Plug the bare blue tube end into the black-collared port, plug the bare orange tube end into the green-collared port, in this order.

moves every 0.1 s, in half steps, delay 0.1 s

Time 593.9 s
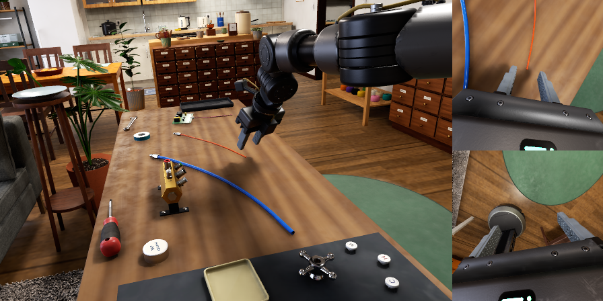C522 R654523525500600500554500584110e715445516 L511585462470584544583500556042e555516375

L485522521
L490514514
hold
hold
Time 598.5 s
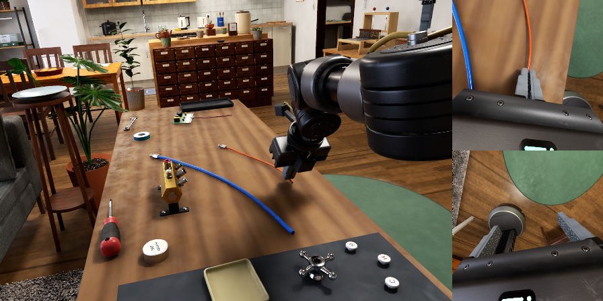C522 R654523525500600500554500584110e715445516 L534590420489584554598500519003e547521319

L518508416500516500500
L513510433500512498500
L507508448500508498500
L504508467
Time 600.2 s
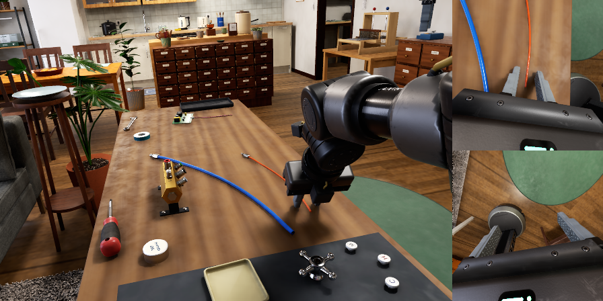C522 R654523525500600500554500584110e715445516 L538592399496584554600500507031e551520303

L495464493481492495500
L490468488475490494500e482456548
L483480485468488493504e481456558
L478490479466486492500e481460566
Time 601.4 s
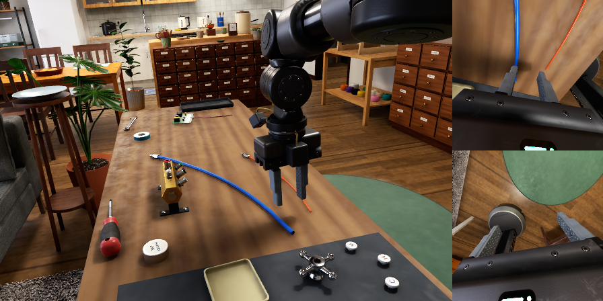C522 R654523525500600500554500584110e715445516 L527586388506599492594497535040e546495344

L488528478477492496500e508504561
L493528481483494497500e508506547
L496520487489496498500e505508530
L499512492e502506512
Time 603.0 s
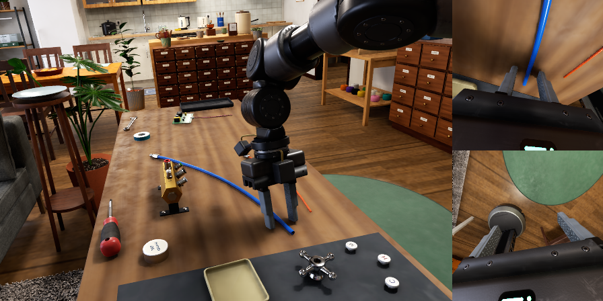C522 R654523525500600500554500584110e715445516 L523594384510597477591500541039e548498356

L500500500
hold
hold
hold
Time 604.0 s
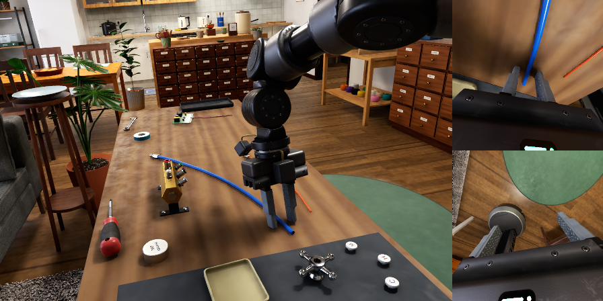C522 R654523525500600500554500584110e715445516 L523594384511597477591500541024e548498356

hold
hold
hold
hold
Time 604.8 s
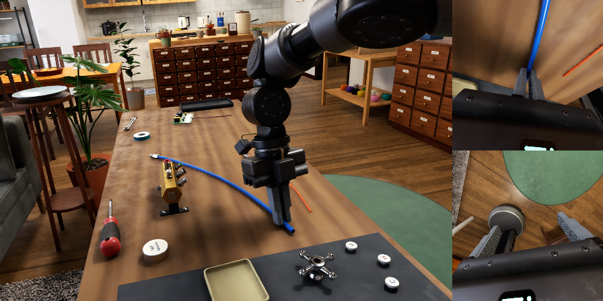C522 R654523525500600500554500584110e715445516 L523592384510597477591500541007e548497355

L498452500500504502500e503462495
L499446504502506502500e507448493
L495446509507510505500e506448487
L490454514509516507500e505458479
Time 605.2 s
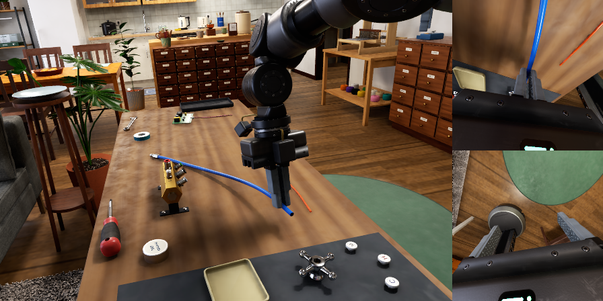C522 R654523525500600500554500584110e715445516 L523583384508597478592501538007e549490354

L485464521514522510500e502468473
L484476523518526511500
L482482527520528513500
L481482530520530513500
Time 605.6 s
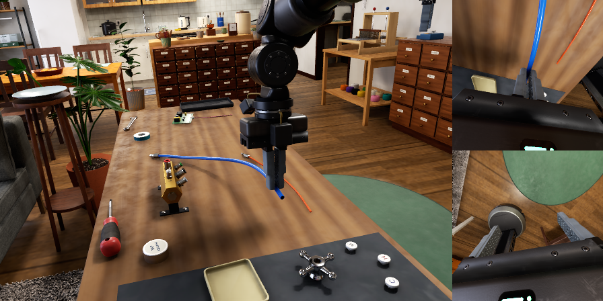C522 R654523525500600500554500584110e715445516 L519576389497599490598505520007e549482347

L481484530520530513500
L481482530521530515500
L483482529521530515500
L483484529521530515500
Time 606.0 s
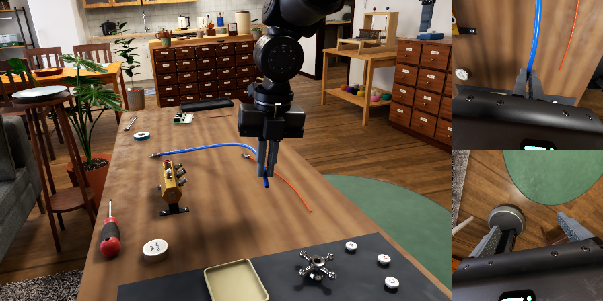C522 R654523525500600500554500584110e715445516 L516572395488599504599512502007e549481342

L483484529521530515500
L481484530520530513500
L479486530520530513500
L476492528521530515500
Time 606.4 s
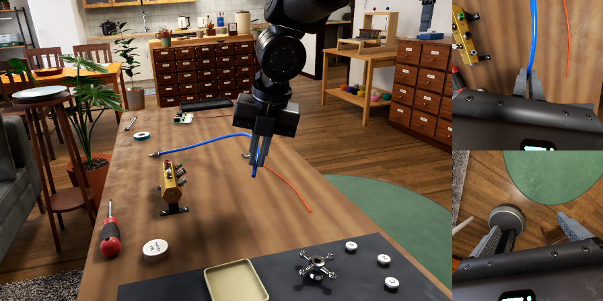C522 R654523525500600500554500584110e715445516 L512569401481596521596523483007e549481334

L472496527521530515500
L470500525521530515500
L468502526522530512500
L466502526523530514500
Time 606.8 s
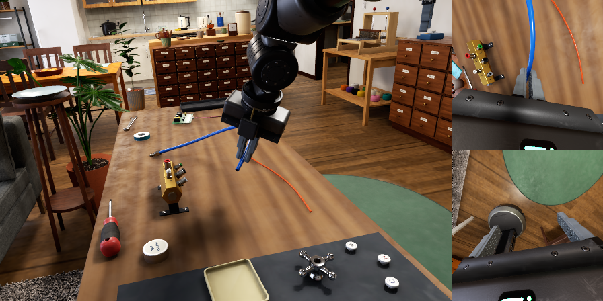C522 R654523525500600500554500584110e715445516 L506569407478588541586537466007e548486326

L466504526521532515500
L468504524521530515500
L468504524520530513500
L468502526520530513500
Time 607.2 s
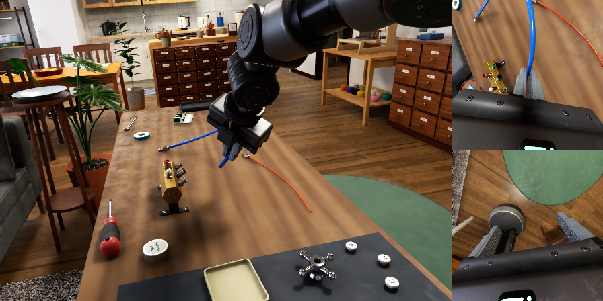C522 R654523525500600500554500584110e715445516 L499569412480580556575549456007e547491324

L468502526521530515500
L471502523520528513500
L477502518518524511500
L480500516516520509500
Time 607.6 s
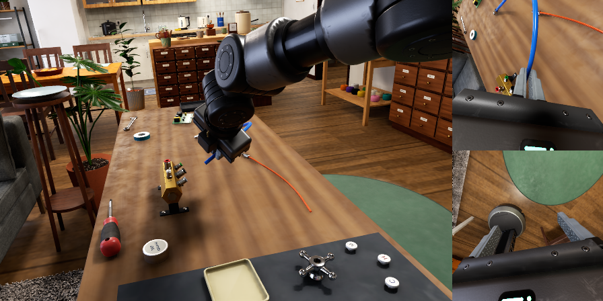C522 R654523525500600500554500584110e715445516 L493570417488569571558563449007e546500326

L486500511512514508500
L491500508507508505500
L496500503502504502500
hold
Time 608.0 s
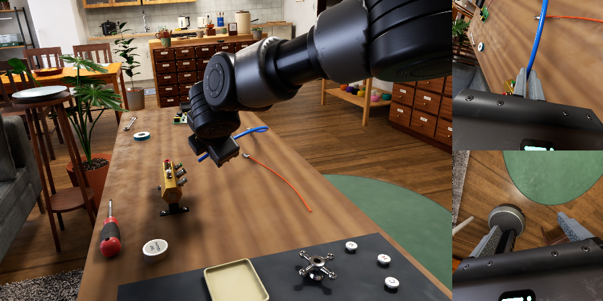C522 R654523525500600500554500584110e715445516 L490570419490564576552568449007e545503327

hold
hold
L496502501
L490506500
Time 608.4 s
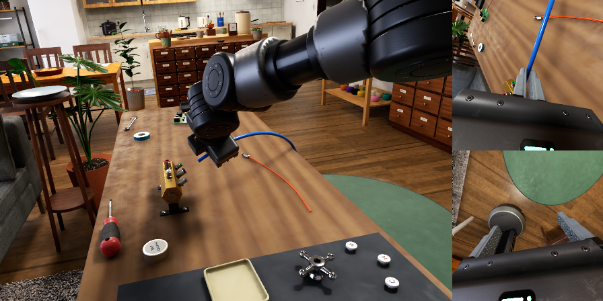C522 R654523525500600500554500584110e715445516 L490570419490565576552568448007e545503327

L483512497
L477514496
L475514496
L477512496
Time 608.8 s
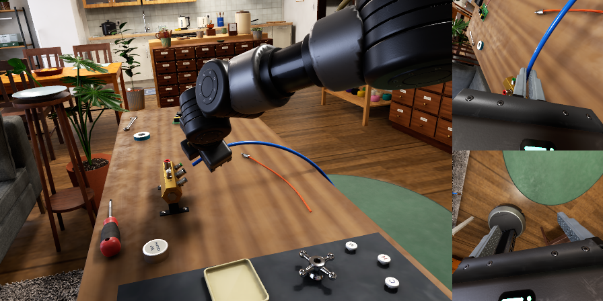C522 R654523525500600500554500584110e715445516 L486573418491565576552568448007e545506331

L486508498
L491506497500498500500
hold
hold
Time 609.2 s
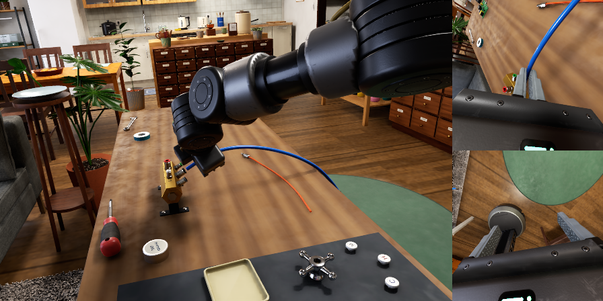C522 R654523525500600500554500584110e715445516 L484574418490565576552568449007e545508333

hold
L498500500
L496500499
L496502499
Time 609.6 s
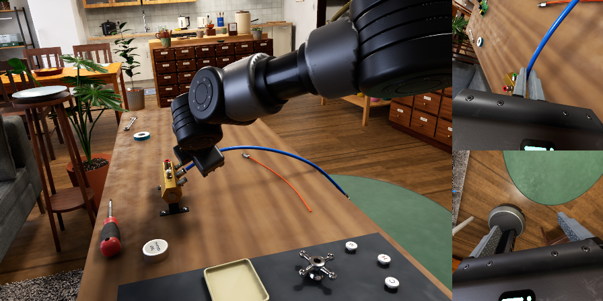C522 R654523525500600500554500584110e715445516 L483574418490565576552568449007e545508333

hold
L498502498
L496502499
L494502499
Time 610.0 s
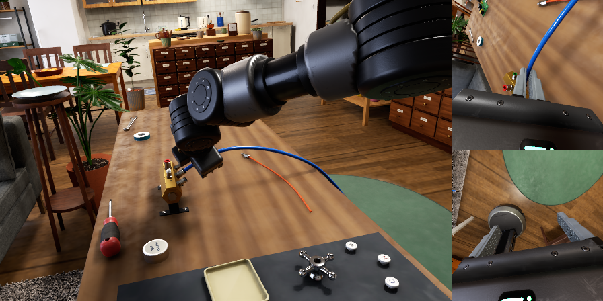C522 R654523525500600500554500584110e715445516 L483575418490564576552568449007e545509334

L494504499
hold
hold
hold
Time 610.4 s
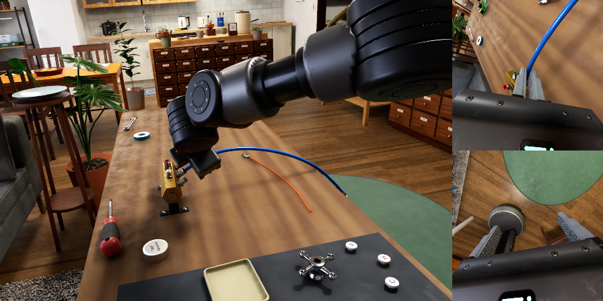C522 R654523525500600500554500584110e715445516 L482575418490564576552568449007e545509335

hold
L495502497
L491504497
L487506496
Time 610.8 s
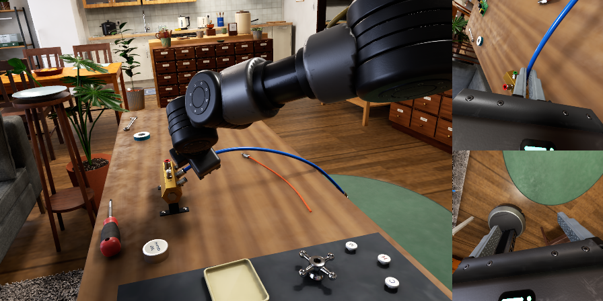C522 R654523525500600500554500584110e715445516 L481575418491564576552568449007e545510336

L483510495
L479512493
L477514494
L477514496
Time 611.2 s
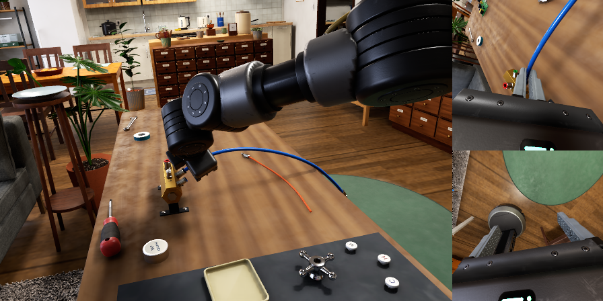C522 R655523525500600500554500584110e716445516 L480576417492564576552568448007e545512338

L477516494
L473518494
L470518493
hold
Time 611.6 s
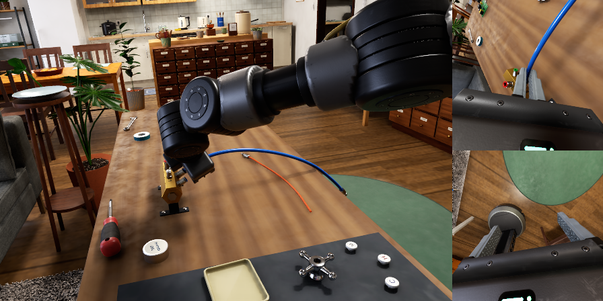C522 R655523525500600500554500584110e715445516 L479576417493564577552568448007e546514341

hold
hold
L470518493
L468520493
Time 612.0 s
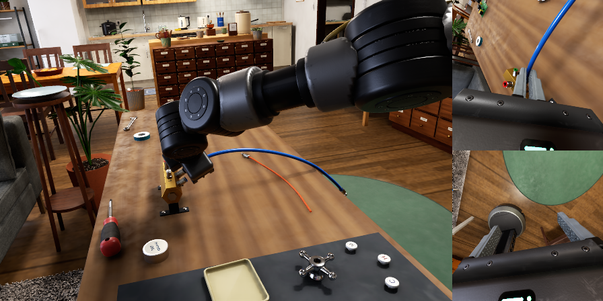C522 R655523525500600500554500584110e716445516 L479576417494564577552568448007e546515342

hold
L475516494
hold
hold
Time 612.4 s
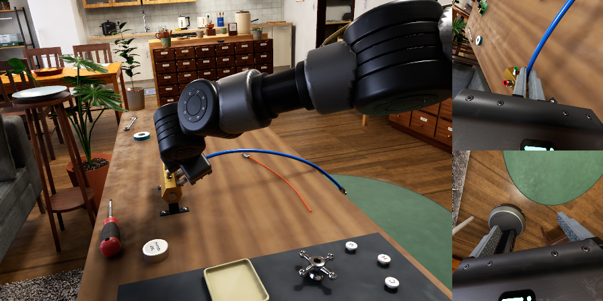C522 R655523525500600500554500584110e715445516 L478577417493564577552568448007e546516343

hold
L479514495
L483510497
L489506498
L496504499
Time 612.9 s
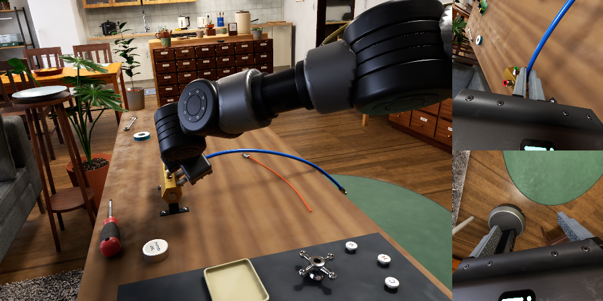C522 R655523525500600500554500584110e715445516 L478577417493564577552568448007e546515342

L500500500
L504498499
hold
L504498501
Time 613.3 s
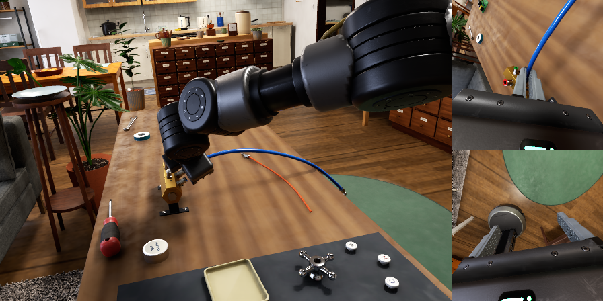C522 R654523525500600500554500584110e715445516 L478577417490564576552568449007e545512338

hold
hold
R500500500
hold
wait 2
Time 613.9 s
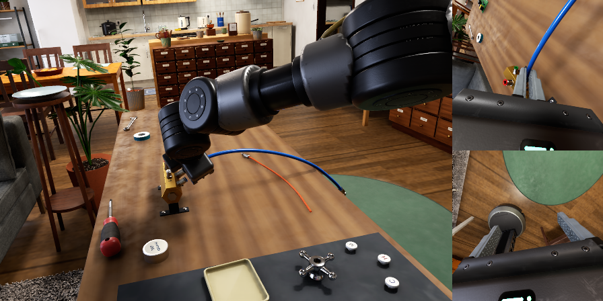C522 R654523525500600500554500584110e715445516 L478577417490564576552568449007e546512338

L502500500500500500517
R502500500
hold
hold
L500498500
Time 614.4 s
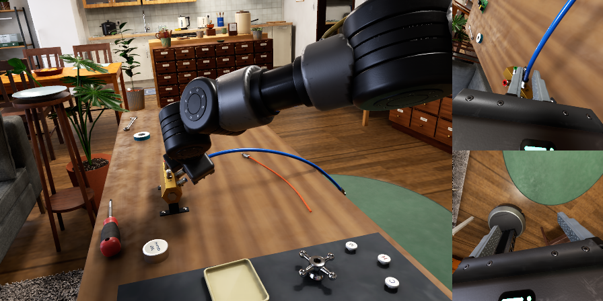C522 R654523525500600500554500584110e715445516 L479577417490564576552568449024e546513338

R500500500 L502492498
L505482493
L510468486
L515456481
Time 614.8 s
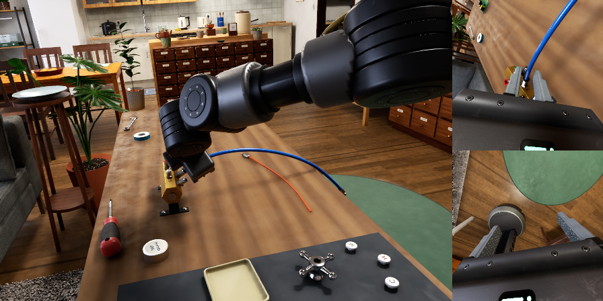C522 R654523525500600500554500584110e715445516 L479575416490564576552568449024e545511336

L520450476496498499500e501440455
L531452479491496497504e504434453
L544466482485488496500
L553482487481484495507
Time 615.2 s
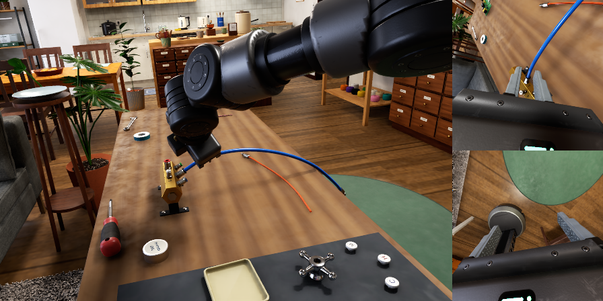C522 R654523525500600500554500584110e715445516 L484565412488567573554566448024e546497325

L559494490475480494500
L566500493470476493504e507458493
L570502492468474493500
L570502492468476493503
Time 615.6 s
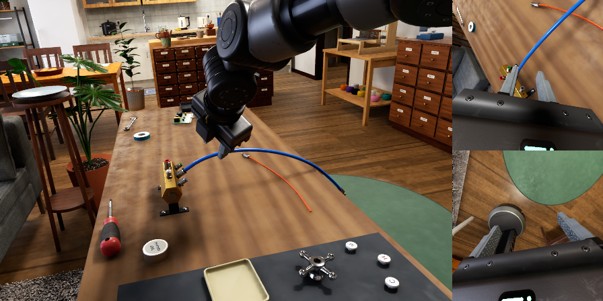C522 R654523525500600500554500584110e715445516 L497564410481580557565554446035e547488322

L570502492468476493500
L570502492468474493504
L568502493470474493500
L566502493470474493500
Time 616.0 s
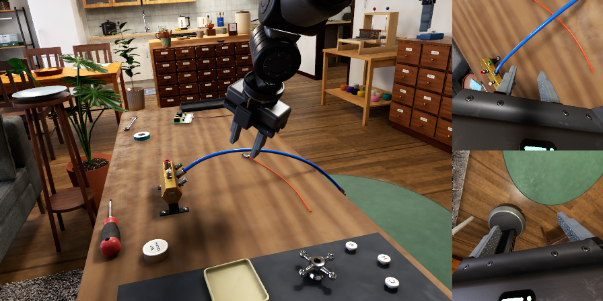C522 R654523525500600500554500584110e715445516 L511564407476591535576540449042e549480330

L559506492468474493500e513464575
L554512493468474491500
L541518493468474491500
L533522492468474493500
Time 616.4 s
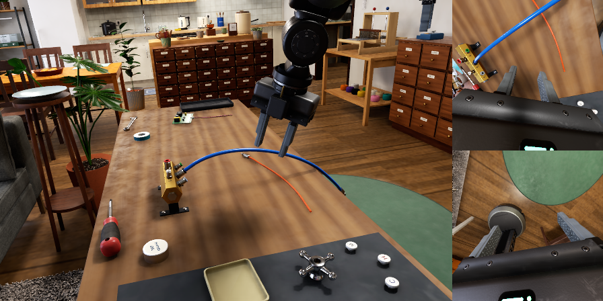C522 R654523525500600500554500584110e715445516 L522565406476596513586528456042e551475341

L529526491468474493500
L527526491470476493500
L527524491470476493500
L529524491470474493500e528514593
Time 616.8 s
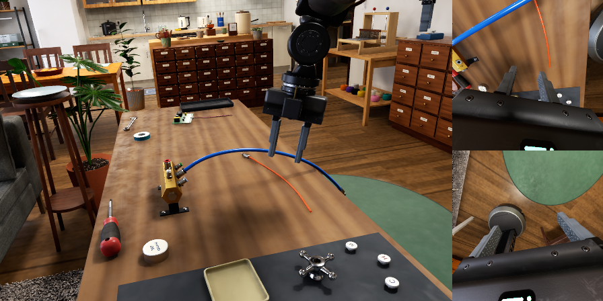C522 R654523525500600500554500584110e715445516 L529571404481597485594513470042e554478363

L527524493468474493500e536512593
L527522491468476493500e538522593
L525524492473478494500e534532581
L523528492475478496500e532540572
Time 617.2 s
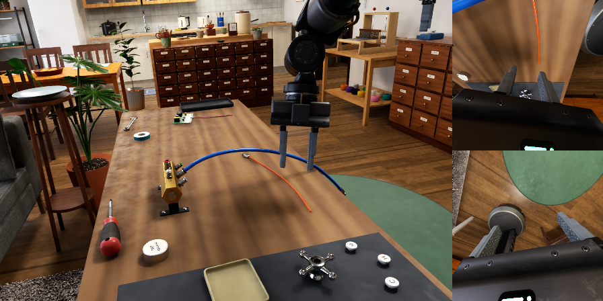C522 R654523525500600500554500584110e715445516 L534575402490593464599505483042e560480377

L517538491481484497500
L510546490487490496496
L504550489
L503546491498498500495
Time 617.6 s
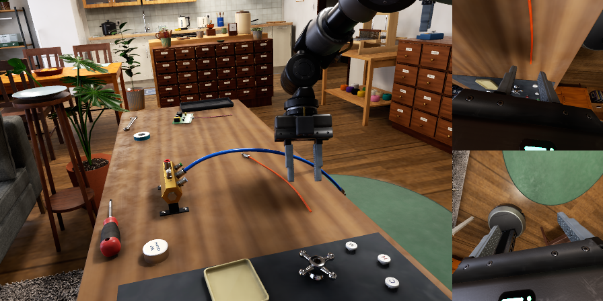C522 R654523525500600500554500584110e715445516 L537584400498587450600500495038e564492389

L501536492
L501524496
hold
L500502500
